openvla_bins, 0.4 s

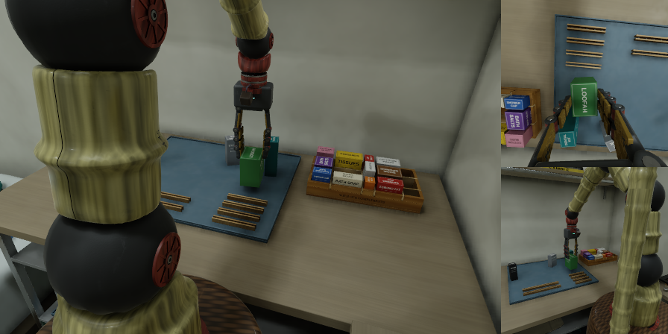R 6 -47 878, -1 87 49, -98 -10 15, 54. Base. Camera 515, 1 -87 -49

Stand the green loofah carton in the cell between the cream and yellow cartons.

183 94 91 128 202 169 99 128 128 128
